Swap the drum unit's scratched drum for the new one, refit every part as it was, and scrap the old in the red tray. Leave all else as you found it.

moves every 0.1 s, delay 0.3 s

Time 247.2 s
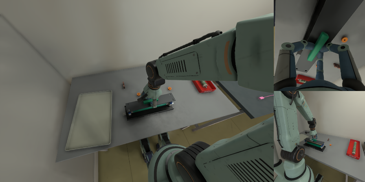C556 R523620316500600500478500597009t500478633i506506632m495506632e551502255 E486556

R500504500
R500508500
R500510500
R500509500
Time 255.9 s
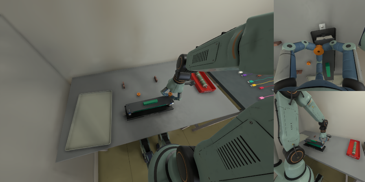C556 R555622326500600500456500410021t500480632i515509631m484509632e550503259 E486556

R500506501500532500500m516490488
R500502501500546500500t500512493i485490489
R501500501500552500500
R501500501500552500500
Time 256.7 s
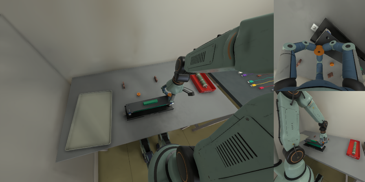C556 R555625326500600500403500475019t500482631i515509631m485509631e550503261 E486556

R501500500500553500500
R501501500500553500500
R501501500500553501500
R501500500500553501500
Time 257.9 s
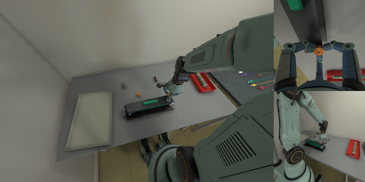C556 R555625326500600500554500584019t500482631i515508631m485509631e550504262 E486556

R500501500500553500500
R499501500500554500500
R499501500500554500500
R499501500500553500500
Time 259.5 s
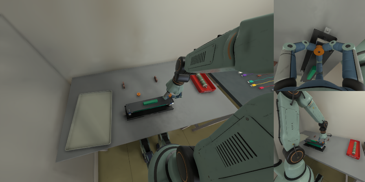C556 R555625326500600500510500400019t500482631i515508631m485509631e550503261 E486556

R500501501500494500500t500496500i503501500m498501500
R500501501500475500500t500497500
R500500500500455500500t500499500m499500500
R500500500500447500500
R500499500500445500500
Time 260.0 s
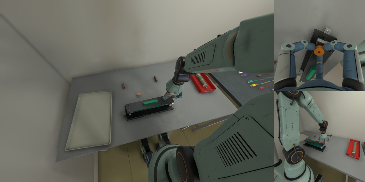C556 R555625326500600500514500401025t500479631i517510631m483511631e550504261 E486556

R500499500500446500500
R500500500501445500500i501501500m499501500
R500500500501444500500t500499501
R500499500500445500500i502501501m498501501
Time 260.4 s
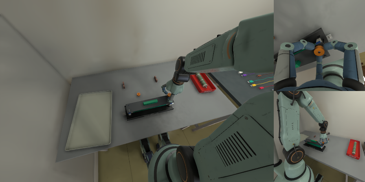C556 R555625326500600500577500436027t500478631i518510631m481511632e550504262 E486556

R500499500500444500500
R500500500500445500500i501501501
R500500500501446500500
R500500500501444500500
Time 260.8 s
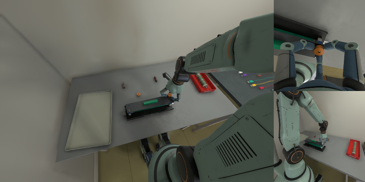C556 R555625326500600500599500514029t500477632i519511632m481511632e550504262 E486556

R500500500500445500500
R500500500500445500500
R500500501500445500500
R500499500501444500500
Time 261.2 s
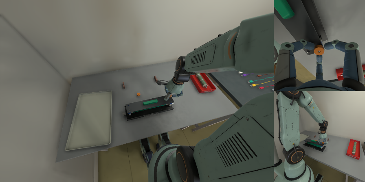C556 R555625326500600500556500583031t500477632i520512632m480512632e550503261 E486556

R500499500501445500500
R500500500500444499500
R500500500500445499500
R500500500500445500500
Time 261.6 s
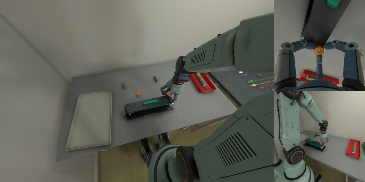C556 R555624326499600500477500597031t500477632i520512632m480512632e550503261 E486556

R500499500500446500500
R500499500501445500500
R500500500501444500500
R500500500500444500500
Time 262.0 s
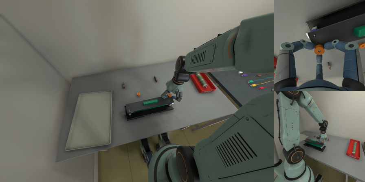C556 R555624326500600500412500548031t500477632i520512632m480512632e550503261 E486556

R500500500500445500500
R500500500501445500500
R500500500501446500500
R500499500500449499500
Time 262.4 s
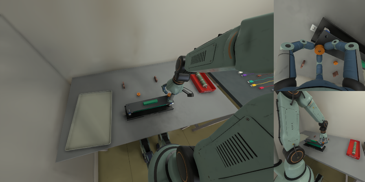C556 R555624326500600500406500467031t500477632i520512632m480512632e550503261 E486556

R500499500500468499500
R500500500500488500500
hold
hold
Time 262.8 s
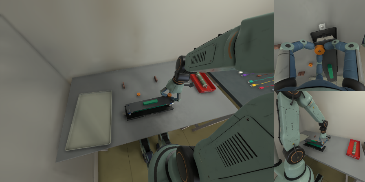C556 R555624326500600500458500409031t500477632i520512632m480512632e550503261 E486556

R500501500t500505500i496498500m504498500
R500501500500501500500
R500501500500503500500i496497500m504498500
R500500500500505500500t500499500i500499500m500499500
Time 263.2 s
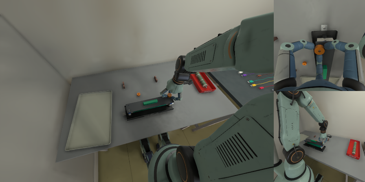C556 R555624326500600500468500405031t500477632i520512632m480512632e550503261 E486556

R500500500500511500500t500506496i490494493m510494493
R500500500500519500500t500514490i481489484m519489484
R500500500500534500500t500515490i480490484m519489484
R500500500500546500500t500511494i484493489m515491489
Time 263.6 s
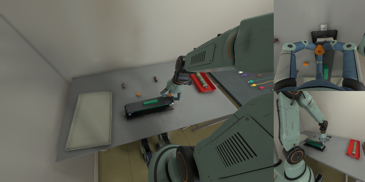C556 R555624326500600500463500407024t500480632i517510633m483510633e550503261 E486556

R500499500500553500500t500510494m514490489
R500499500500553500500t500511493i483493488m515489488
R500499500500554500500i481493487m517488487
R500499500500553501500
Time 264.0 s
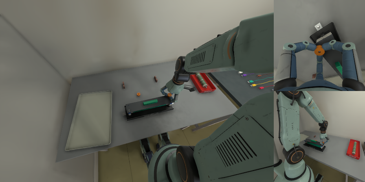C556 R555625326500600500419500441019t500483631i516507631m485510631e550504261 E486556

R500499500499553501500i482493488m516489488
R500499501499553500500m515489488
R500499501499553500500t500510493i483494488
R500499501500554500500t500510494i483494489m514490489
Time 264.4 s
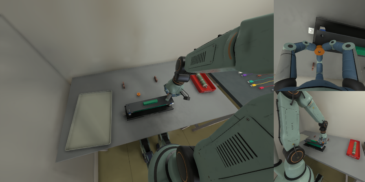C556 R555625326500600500402500519019t500483631i516508631m485510631e550503261 E486556

R500500501500553500500i484494489
R501499501500554500500t500509494i484495489
R501499501500554500500
R501500501500553501500
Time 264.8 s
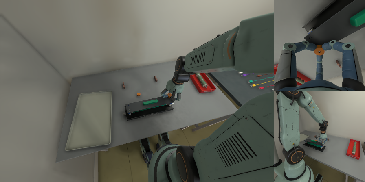C556 R555625326500600500445500584019t500483631i516508631m485509631e550504261 E486556

R501500500500554501500
R501499500499554500500
R501499500499554500500
R501500500500554500500
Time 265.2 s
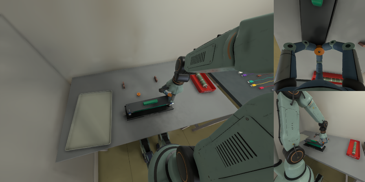C556 R555625326500600500523500597020t500482631i516508631m485509631e550503261 E486556

R501500500500554500500
R501499500500553500500
R501499500500553500500
R501500500500554500500
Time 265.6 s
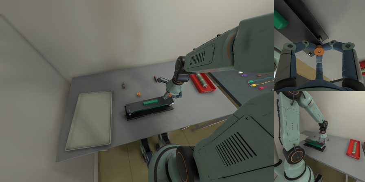C556 R555625326500600500587500550020t500482631i515508631m484509631e550504262 E486556

R501500500500554500500
R500499499500554500500
R500499499500553500500t500511493i483495489m515490488
R500500500500553500500
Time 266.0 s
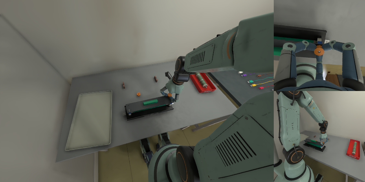C556 R555625326500600500596500472020t500482631i515508631m484509631e550504262 E486556

R500500500500554500500
R500499500500550500500
R500499500500531500500
R500499500500511500500
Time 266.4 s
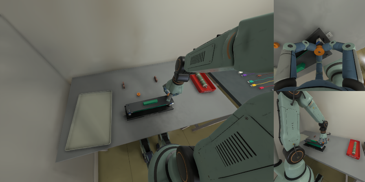C556 R555625326500600500546500411019t500482631i515508631m484509631e550504262 E486556

hold
hold
hold
hold
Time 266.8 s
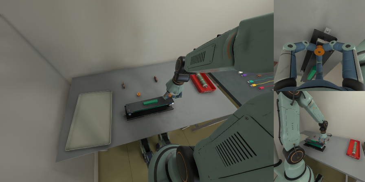C556 R555625326500600500510500400020t500482631i515508631m484509631e550504262 E486556

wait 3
Rt500505497i491497495m508495495
R499498499500499500500t500499500i499500500m501500500
Rt500498500i502501500m499501500
R500499500500494500500t500497500i503502500m497502500
R500500500500475500500t500498499
R500500500500456500500i501501499
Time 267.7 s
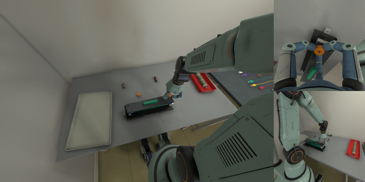C556 R555625326500600500511500401022t500481631i516509632m483509632e550504261 E486556

R500500500500448500500
R500500500501445500500t500499501i501501500
R500500500501445500500i502501501
R500500500500444500500t500498502m499501501
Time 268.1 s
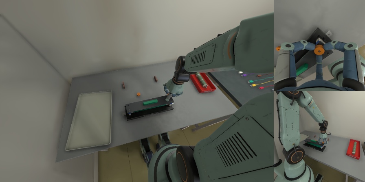C556 R555624326500600500554500416027t500478631i518510631m481511632e550503261 E486556

R500500500500444500500
R500500500500445500500i501501501
R500500500501444500500
R500500500501444500500
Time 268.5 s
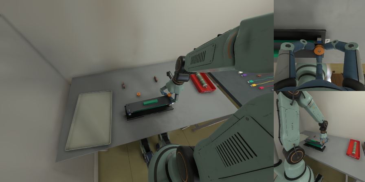C556 R555624326500600500598500483030t500477632i520511632m480511632e550503261 E486556

R500500500500445500500
R500500500500445500500
R500500500500444500500
R500499500500446500500
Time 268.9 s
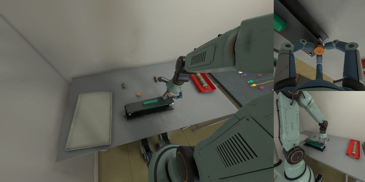C556 R555624326500600500579500562031t500476633i520512632m480512632e550503261 E486556

R500499500500444500500
R500500500501446500500
R500500500501445500500
R500500500500444499500
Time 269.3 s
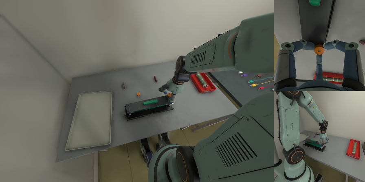C556 R555624326500600500507500600031t500476633i520512633m480512632e550503261 E486556

R500500500500444499500
R500500500500445500500
R500500500500444500500
R500500500501445500500
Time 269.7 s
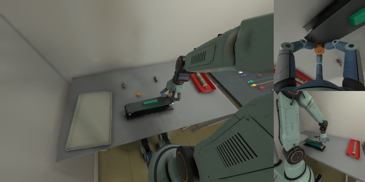C556 R555624326500600500431500572031t500476633i520512633m480512632e550503261 E486556

R500500500501445500500
R500500500500446500500
R500500500500446500500
R500500500501446500500
